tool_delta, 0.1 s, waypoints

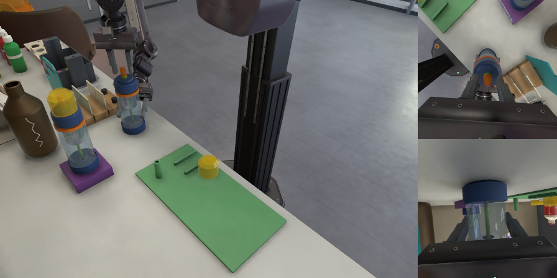R -255 588 817, -5 34 -94, 100 0 -6, 70. L -254 426 821, 0 100 0, -100 0 1, 37. Base. Camera 1454, 1 65 76, 100 -1 0

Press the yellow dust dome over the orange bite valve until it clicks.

R500500500499500499490 L501500489499500499500 B500500500
